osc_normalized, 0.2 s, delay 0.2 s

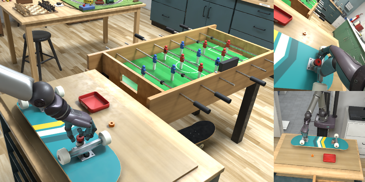R 499 -136 111, -1 0 -100, 99 -15 -1, 31, tips 15 24 124, 24 69 125, 6 70 126, -10 40 66, -22 39 60. Camera 196 -854 774, 51 69 -52, 82 -57 6

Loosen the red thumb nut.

[0.000, 0.001, 0.002, 0.001, -0.002, -0.319, 0.35, 0.000, 0.000, 0.000, 0.000, 0.000, 0.000, 0.000, 0.000, 0.000, 0.000, 0.000, 0.000, 0.000, 0.000, 0.000]
